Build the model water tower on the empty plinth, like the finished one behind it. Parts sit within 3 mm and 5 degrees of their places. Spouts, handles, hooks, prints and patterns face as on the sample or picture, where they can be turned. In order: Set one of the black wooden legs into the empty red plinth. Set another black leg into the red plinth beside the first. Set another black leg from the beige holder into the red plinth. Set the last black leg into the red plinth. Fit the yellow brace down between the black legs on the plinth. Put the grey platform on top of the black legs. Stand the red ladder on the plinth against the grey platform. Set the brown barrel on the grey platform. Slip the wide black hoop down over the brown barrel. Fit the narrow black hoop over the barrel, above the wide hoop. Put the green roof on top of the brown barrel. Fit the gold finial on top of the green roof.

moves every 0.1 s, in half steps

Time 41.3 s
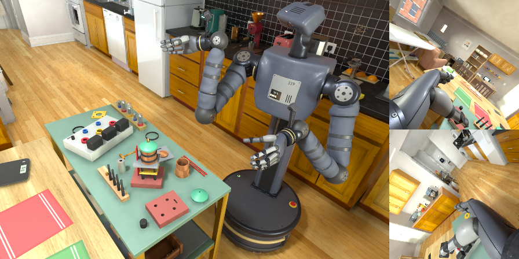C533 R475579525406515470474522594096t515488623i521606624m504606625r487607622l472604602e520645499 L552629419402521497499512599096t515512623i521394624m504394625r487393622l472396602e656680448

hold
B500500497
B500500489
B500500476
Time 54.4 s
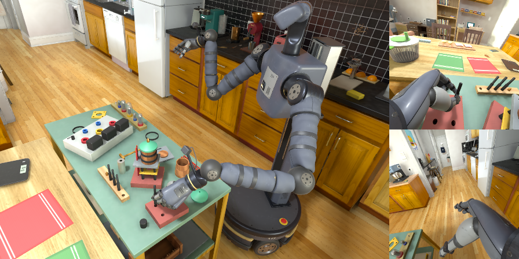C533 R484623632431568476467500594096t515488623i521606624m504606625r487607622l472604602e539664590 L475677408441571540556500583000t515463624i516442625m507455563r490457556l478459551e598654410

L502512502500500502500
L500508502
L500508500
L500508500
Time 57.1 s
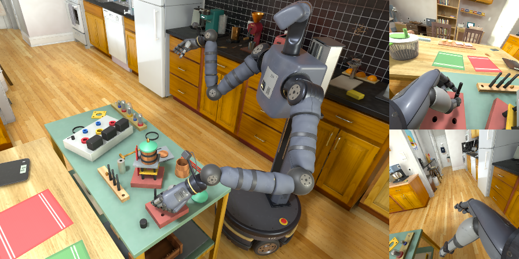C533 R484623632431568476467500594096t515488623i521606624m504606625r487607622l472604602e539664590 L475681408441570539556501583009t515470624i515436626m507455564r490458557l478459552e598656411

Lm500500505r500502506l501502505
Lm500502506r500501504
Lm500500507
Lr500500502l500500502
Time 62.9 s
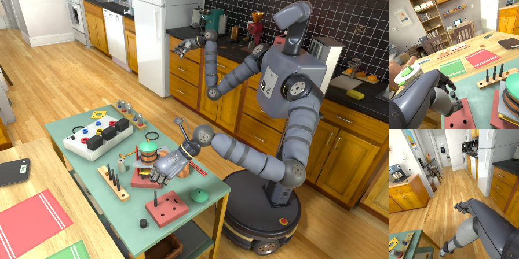C533 R484623632431568476467500594096t515488623i521606624m504606625r487607622l472604602e539664590 L476658413468593516572513569016t515475624i515432626m506457574r490460566l479461560e585642406

L500430500
L500422500
L500424502
L500444502
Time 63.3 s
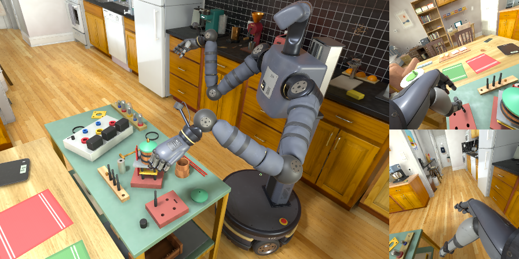C533 R484623632431568476467500594096t515488623i521606624m504606625r487607622l472604602e539664590 L476643413468593516572513569016t515475624i515432626m506457574r490460566l479461560e580637406

L500464500e490480497
hold
L502494498
hold
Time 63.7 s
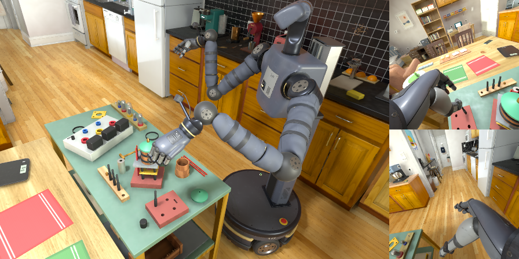C533 R484623632431568476467500594096t515488623i521606624m504606625r487607622l472604602e539664590 L476638413468593516572513569016t515475624i515432626m506457574r490460566l479461560e579635405

L500500500
B500500499
B500500490
B500500477
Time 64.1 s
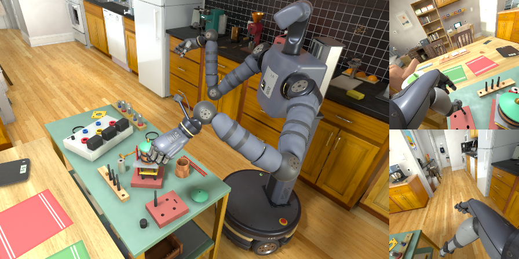C533 R487623635430568478469500595096t515488623i521606624m504606625r487607622l472604602e541664593 L473638417468593517574513566016t515475624i515432626m506457574r490460566l479461560e576635407

R502500502 L498500504 B500500468
L498498506 B500500474
B502500489
L502500494 B511500500
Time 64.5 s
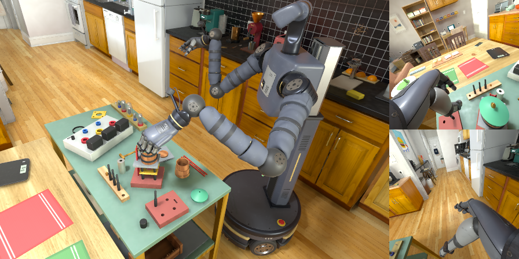C533 R492623643429568481474500597096t515488623i521606624m504606625r487607622l472604602e543664597 L467638426469593518577513563016t515475624i515432626m506457574r490460566l479461560e569635409

R498498494 B525500502
B539500501
B550500501
B558500501
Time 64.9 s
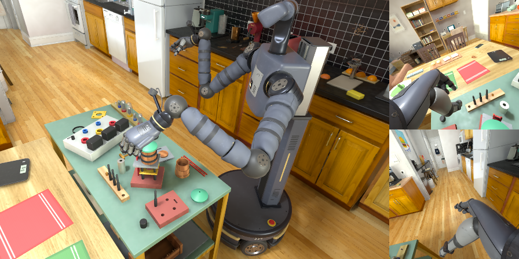C533 R473623641429568481474500596096t515488623i521606624m504606625r487607622l472604602e528664595 L450638424469593518576513563016t515475624i515432626m506457574r490460566l479461560e555635408

B561500500
B560500500
B555500500
R502500502 B546500500
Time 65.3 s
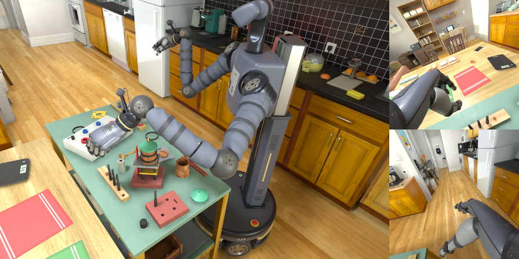C533 R448623639430568481474500596096t515488623i521606624m504606625r487607622l472604602e503664594 L424639422469594518577513563016t515475624i515432626m506457574r490460566l479461560e530635407

B534500500
B521500500
B508500502
B500500510
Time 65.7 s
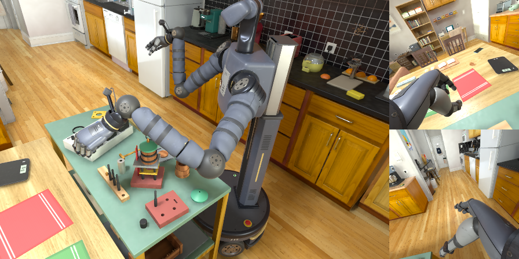C533 R440623638430568480473500596096t515488623i521606624m504606625r487607622l472604602e493664593 L418638420469594518576513564016t515475624i515432626m506457574r490460566l479461560e521635406

B498500524
R500498498 L504498498 B499500538
L500502494 B500500550
R496500494 B501500560
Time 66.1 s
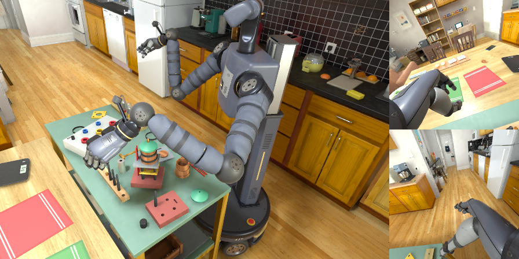C533 R429623622432568472462500592096t515488623i521606624m504606625r487607622l472604602e487664585 L433638403467593514568513572016t515475624i515432626m506457574r490460566l479461560e533635402

L502500498 B500500568
B500500574
B500500576
B500500576
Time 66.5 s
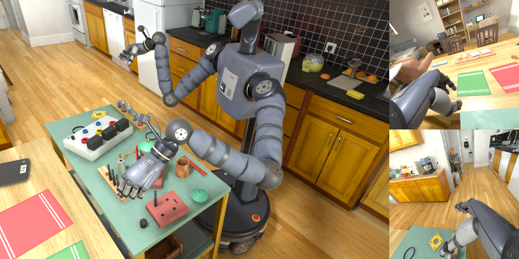C533 R413623588440568458443500582096t515488623i521606624m504606625r487607622l472604602e478664566 L464638376465593507551513585016t515475624i515432626m506457574r490460566l479461560e561635396

R498500500 L500500500 B500500573
B500500568
B500500560
B500500550
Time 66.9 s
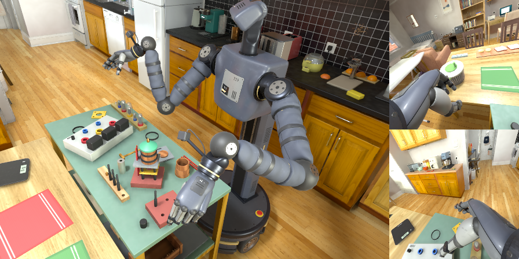C533 R404623556449568447428500569096t515488623i521606624m504606625r487607622l472604602e473664546 L496638358464593500533513593016t515475624i515432626m506457574r490460566l479461560e589635397

L498500502 B500500538
R500500504 L496500502 B500500524
L496500504 B500500510
R500502506 L496498504
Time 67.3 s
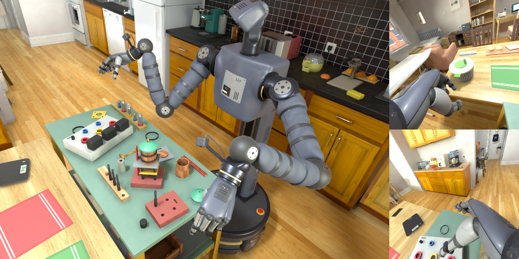C533 R403623546452568444424500565096t515488623i521606624m504606625r487607622l472604602e472664538 L507638354464593498528513595016t515475624i515432626m506457574r490460566l479461560e599635399

R500502504
hold
hold
L494504508502502500500i500501499
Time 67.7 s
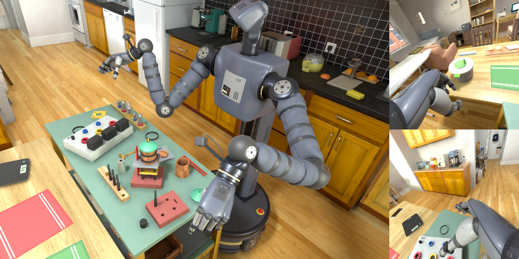C533 R403623547452568444424500565096t515488623i521606624m504606625r487607622l472604602e472664538 L506638354464593498528513595015t515475624i515432626m506457574r490460566l479461560e599635398

L483508517502506502500t500499501i500501500
L468516534504510502500t500499500
L455524547506516504500
L438532564510522505500
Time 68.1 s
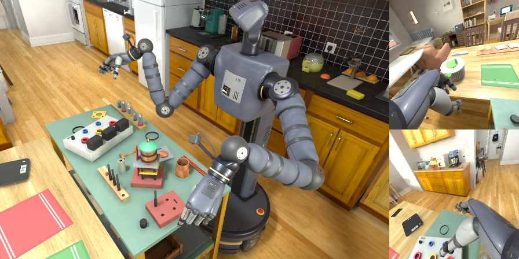C533 R403623547452568444424500565096t515488623i521606624m504606625r487607622l472604602e472664538 L498642362462593504536510593014t515474624i515433626m506457574r490460566l479461560e596637399

L427538574512526507500
L421542581512526507500
L419544583512528507500
L419542583512528507500
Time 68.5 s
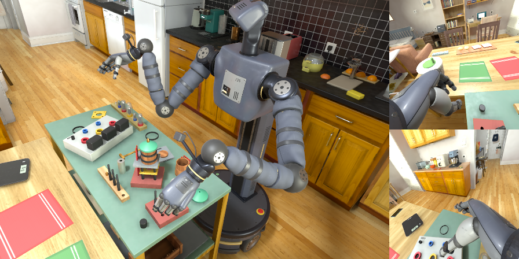C533 R403623547452568444424500565096t515488623i521606624m504606625r487607622l472604602e472664538 L480651380461590520554505584014t515474624i515433626m506457574r490460566l479461560e586644403

L419542583512528507500
L419542585511528509500e449522523
L419542583511528509500
L419542583511528509500
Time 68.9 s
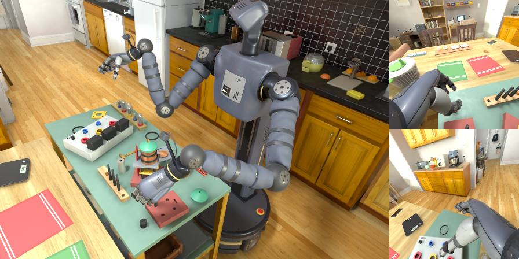C533 R403623547452568444424500565096t515488623i521606624m504606625r487607622l472604602e472664538 L463660398462585536570501571014t515474624i515433626m506457574r490460566l479461560e575649408

L417542583512528507500
L419544583512528507500
L423544580510524507500
L438548568508518504500
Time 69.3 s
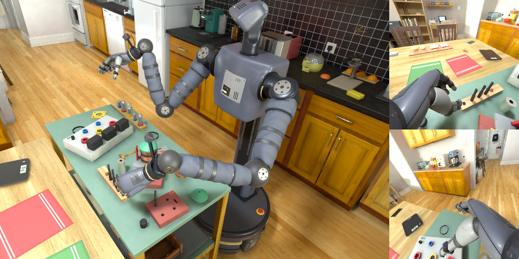C533 R403623547452568444424500565096t515488623i521606624m504606625r487607622l472604602e472664538 L446669416466580550583500556014t515474624i515433626m506457574r490460566l479461560e561653416

L455546553506510504500
L474536534502504502500
L487524521
L496512508500500500500
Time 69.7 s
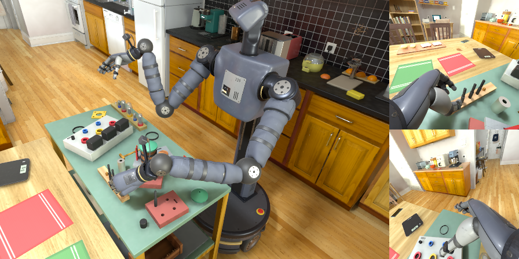C533 R403623547452568444424500565096t515488623i521606624m504606625r487607622l472604602e472664538 L440676423467579552585500553014t515474624i515433626m506457574r490460566l479461560e555655421

L500506504
hold
hold
hold
L498506504
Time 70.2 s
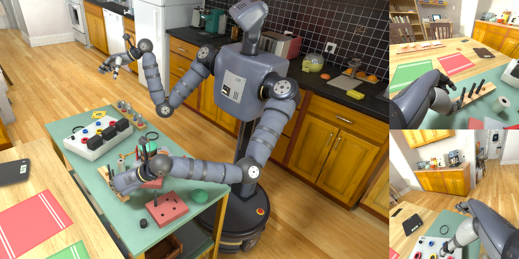C533 R403623547452568444424500565096t515488623i521606624m504606625r487607622l472604602e472664538 L440677423467579552585500553014t515474624i515433626m506457574r490460566l479461560e555656421

L494514508
L489524515
L487530519500500502500
L489528517
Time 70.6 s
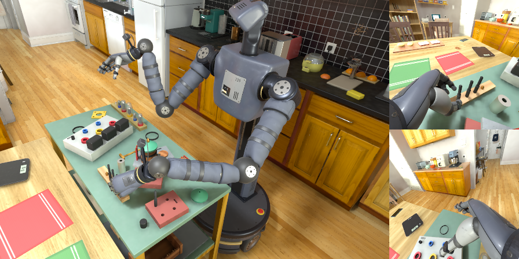C533 R403623547452568444424500565096t515488623i521606624m504606625r487607622l472604602e472664538 L438682426467579552585500553014t515474624i515433626m506457574r490460566l479461560e554657424

L493520512
L498510506
hold
hold
L500498500t500497500i500505500
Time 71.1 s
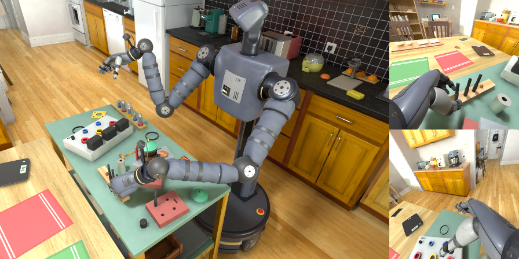C533 R403623547452568444424500565096t515488623i521606624m504606625r487607622l472604602e472664538 L437684427467579552585500553014t515474624i515433626m506457574r490460566l479461560e553658425

Lt500496500i500506500
Li500506500
Lt499496500i500506500
Li501506500
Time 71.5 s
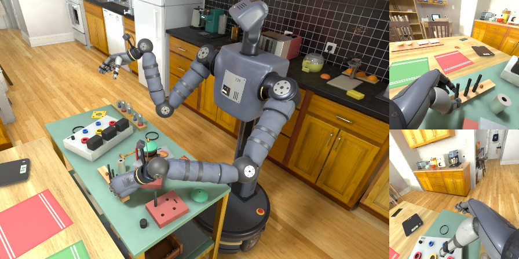C533 R403623547452568444424500565096t515488623i521606624m504606625r487607622l472604602e472664538 L437684427467579552585500553005t515469624i516441626m506457574r490460566l479461560e553658425

Lt500497500i501506500
Lt500496500i501506499
Lt500496500i500503499
Lt500497499i500505498
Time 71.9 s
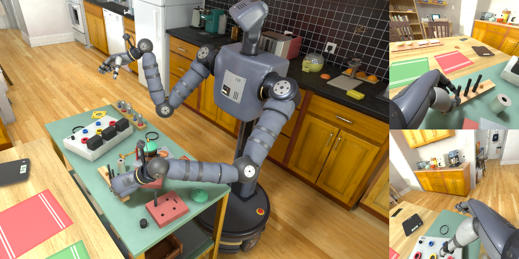C533 R403623547452568444424500565096t515488623i521606624m504606625r487607622l472604602e472664538 L437684427467579552585500553002t515467625i516444626m506457574r490460566l479461560e553658425

Lt501493498i502510497m500500497r500500497l500500498
Lt501488496i502514495
Lm500500497r500500497l501500497
Lt501487496i502514495m500500497r500500497
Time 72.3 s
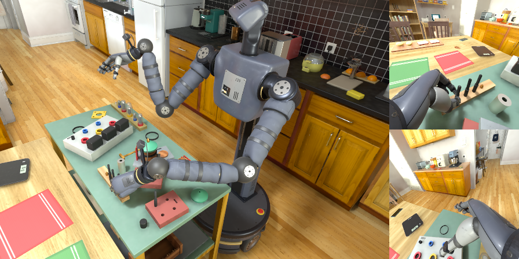C533 R403623547452568444424500565096t515488623i521606624m504606625r487607622l472604602e472664538 L437684427467579552585500553000t515466624i516445626m506457571r490460563l479461557e553658425

Lm500500497r500500497l501499497
Lm500500497r500500497
Lt502487496m500500497r500500497l500500498
Lm500500497l500500498
Lm500500497r500499497l500500498
L500490500
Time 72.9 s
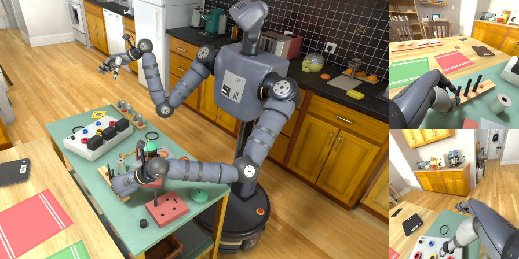C533 R403623547452568444424500565096t515488623i521606624m504606625r487607622l472604602e472664538 L437684427467579552585501553000t515466624i516445626m507456566r490460559l479460553e553658425

L502478500m500499498r500499498l500499499
L504460498
L508452494
L519458481500498502500m500499498r500499499l500499499
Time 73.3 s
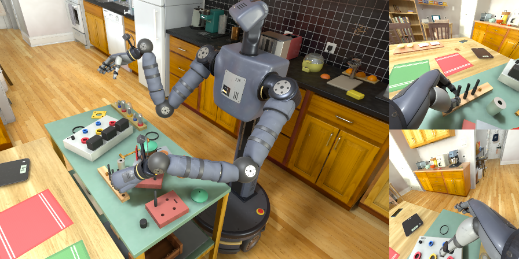C533 R403623547452568444424500565096t515488623i521606624m504606625r487607622l472604602e472664538 L438677427467579552585501553001t515467624i516446626m507455564r490459557l478459552e553656423

L536472468498496504500
L561480456498494504500e562506466
L583478451498494504500
L601478454500496502500
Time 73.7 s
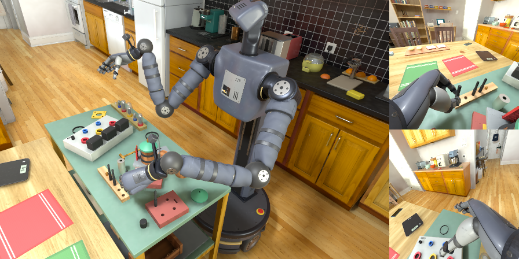C533 R403623547452568444424500565096t515488623i521606624m504606625r487607622l472604602e472664538 L450671418462579549582504557001t515467624i516446626m507455562r490458556l478459551e565657417

L610480465500498500500
L613486481502498498500
L607490492502498496500
L586494501502500496500
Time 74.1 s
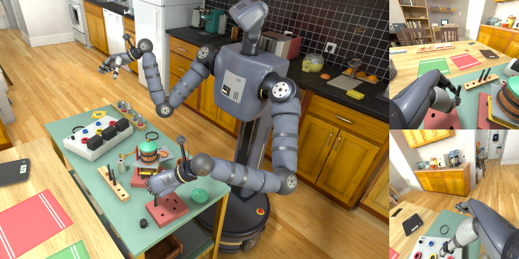C533 R403623547452568444424500565096t515488623i521606624m504606625r487607622l472604602e472664538 L473668413462579548581503559001t515467624i516446626m507455562r490458556l478459551e587658412

L564502504502502496500
L542522505502502496500
L526540504
L512540503502500498500
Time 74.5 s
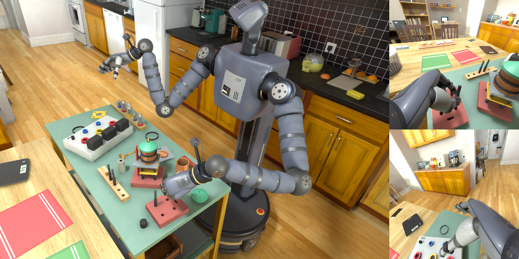C533 R403623547452568444424500565096t515488623i521606624m504606625r487607622l472604602e472664538 L483672415464579550581501558001t515467624i516446626m507455562r490458556l478459551e598658412

L504530500
L500516500
L500508500
hold
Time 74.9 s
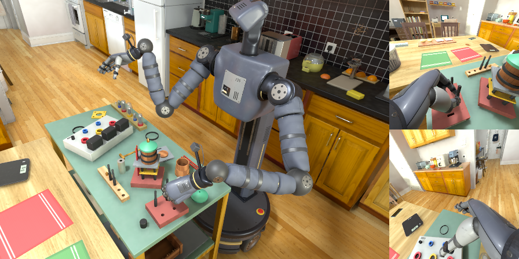C533 R403623547452568444424500565096t515488623i521606624m504606625r487607622l472604602e472664538 L484676415464579550581500559001t515467624i516446626m507455562r490458556l478459551e599659413

hold
hold
L500502500502500498500
L500504500506500496500
L500506498506500496500
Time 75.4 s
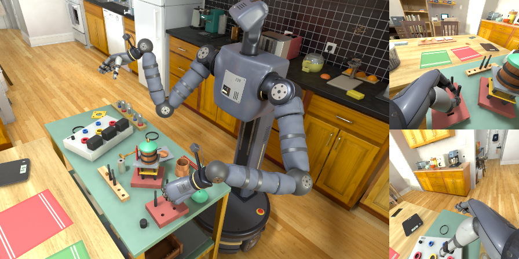C533 R403623547452568444424500565096t515488623i521606624m504606625r487607622l472604602e472664538 L484677415465578551581498559001t515467624i516446626m507455562r490458556l478459551e599659413

L500506500506500496500
L500508500
L500508500
L500508500
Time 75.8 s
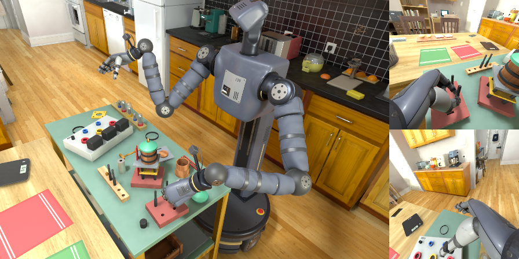C533 R403623547452568444424500565096t515488623i521606624m504606625r487607622l472604602e472664538 L484678415466577554581495558001t515467624i516446626m507455562r490458556l478459551e598659413

L500508500
L500508500
L500508500
hold
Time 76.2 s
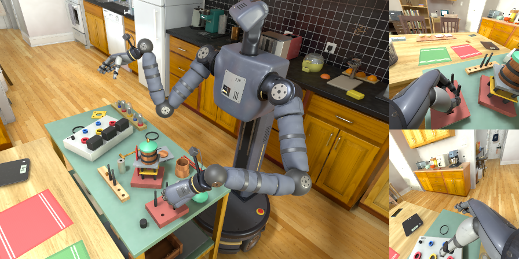C533 R403623547452568444424500565096t515488623i521606624m504606625r487607622l472604602e472664538 L484680414466577554581495558001t515467624i516446626m507455562r490458556l478459551e598660414

hold
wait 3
L500504500
L500508500
hold
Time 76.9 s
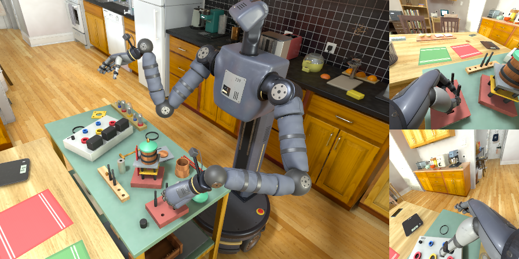C533 R403623547452568444424500565096t515488623i521606624m504606625r487607622l472604602e472664538 L484681414466577554581495558001t515467624i516446626m507455562r490458556l478459551e598660414

hold
hold
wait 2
Lt500493498i501507498
Lt501500500i500501500
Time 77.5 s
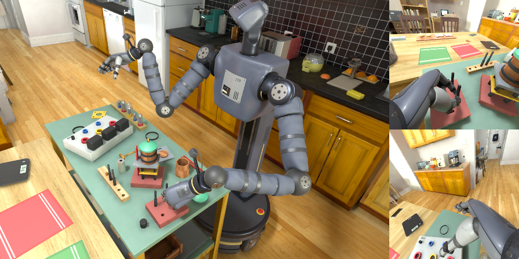C533 R403623547452568444424500565096t515488623i521606624m504606625r487607622l472604602e472664538 L484681414466577554581495558002t515467624i516445626m507455562r490458556l478459551e598660414

Lt500502500i500499500
Lt500503500i500498500
Lt500503500i500496500
Lt500507500i499488499m500500502r500501502l500501501
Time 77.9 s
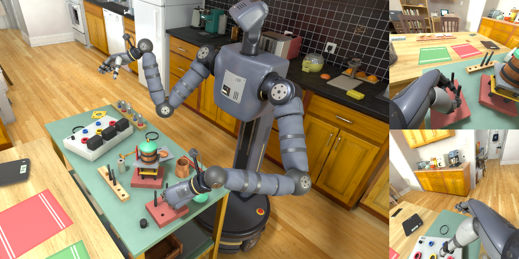C533 R403623547452568444424500565096t515488623i521606624m504606625r487607622l472604602e472664538 L484681414466577554581495558007t515471624i516442626m507455562r490458556l478459551e598660414

L500500502t500506500m500503504l501503503
Lt500502500i499493500m500501505r500501506l501502505
Lt500499500m500501507r500501504
Lm500500506l500500502
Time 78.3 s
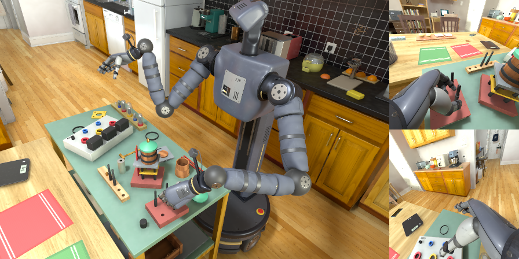C533 R403623547452568444424500565096t515488623i521606624m504606625r487607622l472604602e472664538 L484681415466577554581495558014t515474624i515433626m507457569r490460562l479461556e598660414

Lm500499504r500500502l500500502
Lm500500502
Lm500500502r500500502
Lr500500502l500500502
Lm499500502
L500494500r500500502
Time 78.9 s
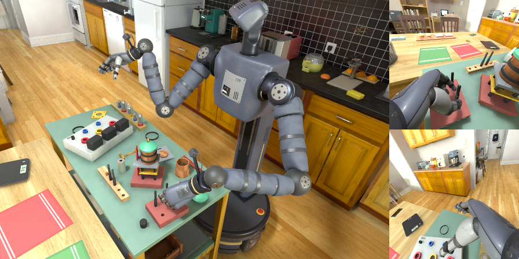C533 R403623547452568444424500565096t515488623i521606624m504606625r487607622l472604602e472664538 L484681415466577554581495558014t515474624i515433626m506457574r490460565l478461559e598660414

L500482500m500500501
L502462500l501500501
L504440502
L507432512496500500500t500501500i500499500
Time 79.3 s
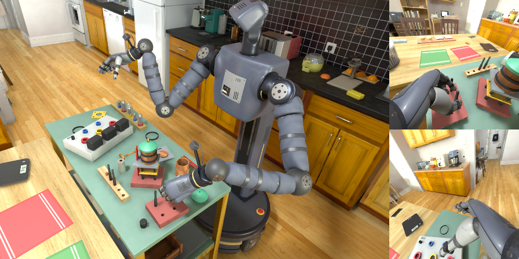C533 R403623547452568444424500565096t515488623i521606624m504606625r487607622l472604602e472664538 L484671415466577553581495559014t515474624i515433626m507457574r490460566l479461560e598658412

L510438529486502499500
L508458541472502496500
L499480548458504493500
L491498542456504495500
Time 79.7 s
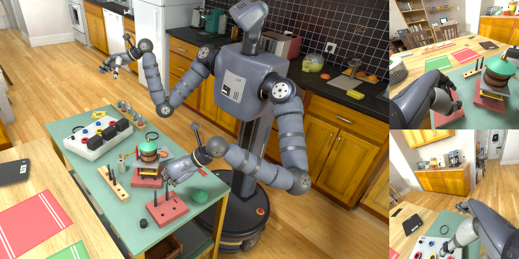C533 R403623547452568444424500565096t515488623i521606624m504606625r487607622l472604602e472664538 L485665423470589534582506557015t515475624i515432626m507457574r490460566l479461560e595656410

L484512525464502496500
L484528507476502497500
L488542497
L494546494
